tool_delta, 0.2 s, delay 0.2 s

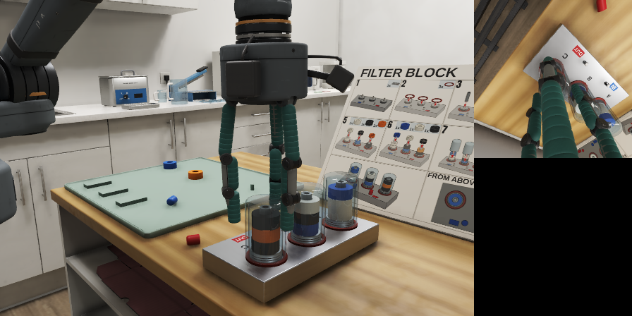R 32 173 468, 1 100 0, -59 1 81, 62. Base. Camera 267, 0 22 98, 100 2 0

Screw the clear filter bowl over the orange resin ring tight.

R500500500500500504483
